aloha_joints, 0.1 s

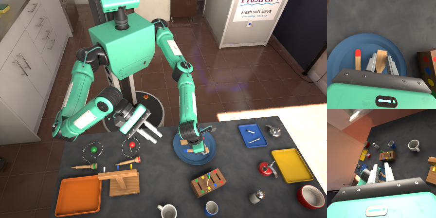R joints 70 44 -31 100 -116 81 51, 715 -288 298, 76 34 -55, 2 -86 -51, 19. L joints 85 -18 -79 25 -132 93 94, 794 -50 20, 28 37 -88, 80 -60 0, 29. Torso joints 474. Camera 992 -497 896, -47 41 -78, 64 76 1
[1.484, -0.308, -1.373, 0.442, -2.296, 1.627, 1.646, 0.26, 1.230, 0.777, -0.539, 1.746, -2.030, 1.418, 0.889, 0.17, 0.474]

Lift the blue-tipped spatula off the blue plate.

[1.483, -0.306, -1.373, 0.448, -2.297, 1.628, 1.648, 0.00, 1.230, 0.776, -0.539, 1.746, -2.030, 1.418, 0.889, 0.17, 0.474]
